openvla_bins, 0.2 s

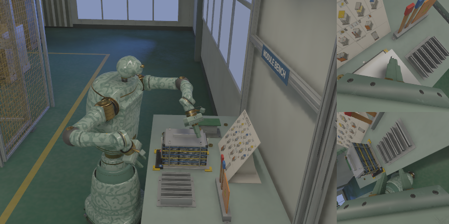R -128 240 1613, 40 56 72, -27 83 -49, 34. L 174 137 1920, 32 95 -2, -78 25 -57, 0. Base. Camera 1155, 2 -90 -43

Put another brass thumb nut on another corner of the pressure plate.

128 128 128 128 128 128 78 140 117 149 130 116 124 93 128 128 128
